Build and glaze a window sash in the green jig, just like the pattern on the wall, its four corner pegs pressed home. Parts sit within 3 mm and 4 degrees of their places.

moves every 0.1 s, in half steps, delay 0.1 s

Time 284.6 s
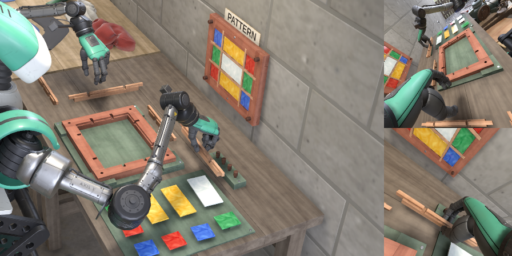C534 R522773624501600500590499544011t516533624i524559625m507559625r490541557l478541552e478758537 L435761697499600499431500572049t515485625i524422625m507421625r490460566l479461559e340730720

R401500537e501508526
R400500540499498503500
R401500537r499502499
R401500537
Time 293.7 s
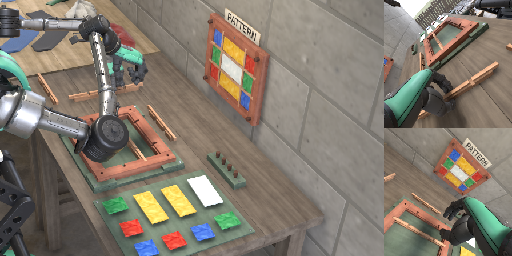C534 R468733645502600499588499547026t515526624i524567625m507567625r490541566l479539559e461723559 L444787717499600499456500590021t515472624i523436626m506435625r490460566l478461560e365721704

Lt500496500i500507500m500505500
Lt500499500i500502499m500505500
Lt500501500m500506500
Lt500497499i500505498m500501499
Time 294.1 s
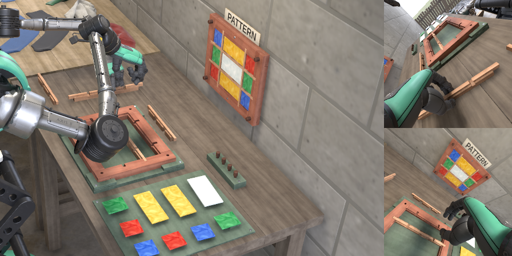C534 R468732645502600500588498547026t515526624i524567625m507567625r490541566l479539559e461723559 L444787717499600499456500590014t515470625i524442626m506441626r490460566l478461560e365721704

Lt501489498i499508499m500503498r500500499l501500499
L500496500t502482495i498510498m500505497r500500497l501500497
L501480497500498500500t502478493i497511496m499508496
L500464491500494500500i497512495r500500497l501500497
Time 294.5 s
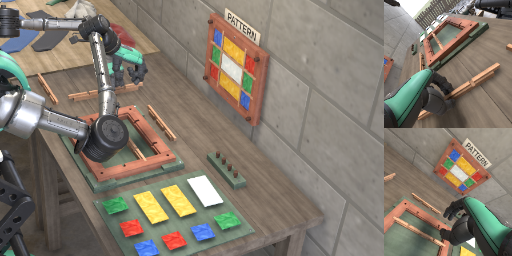C534 R468733645502600500588499547026t515526624i524567625m507567625r490541566l479539559e461723559 L444787717499600499456500590012t515469625i524443626m507442625r490460565l479461559e365721705

L503450472500484500500i498513495m499509496r500500497l501500497
L506446454500474500500
L506456440500466500500r500500497l500500498e442486517
L506472434500462500500r500500497l500500498
